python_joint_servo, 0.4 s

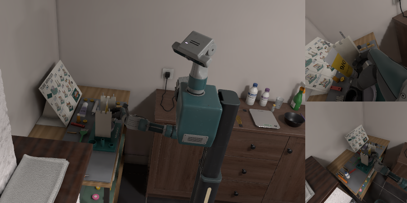R joints -16 11 8 110 -50 -54 144, 465 -407 141, 90 -22 -38, -24 -97 0, 34, tips 15 20 125, 24 70 125, 6 70 126, -10 42 57, -22 42 52. Torso joints 775. Base. Camera 241 1112 1194, -1 -85 -52, -99 -5 10
arm.servo_j([-0.275, 0.194, 0.147, 1.927, -0.873, -0.939, 2.520])
arm.gripper.move(0.034)
arm.move_thumb(0.015, 0.020, 0.125)
arm.move_index(0.024, 0.070, 0.125)
arm.move_middle(0.006, 0.070, 0.126)
arm.move_ring(-0.010, 0.042, 0.057)
arm.move_little(-0.022, 0.042, 0.052)
torso.move(0.775)
base.move(0.000, 0.000, 0.000)

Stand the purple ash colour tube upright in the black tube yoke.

arm.servo_j([-0.468, 0.210, 0.169, 2.050, -0.890, -0.926, 2.605])
arm.gripper.move(0.033)
arm.move_thumb(0.015, 0.022, 0.125)
arm.move_middle(0.006, 0.071, 0.126)
arm.move_ring(-0.010, 0.041, 0.063)
arm.move_little(-0.022, 0.040, 0.058)
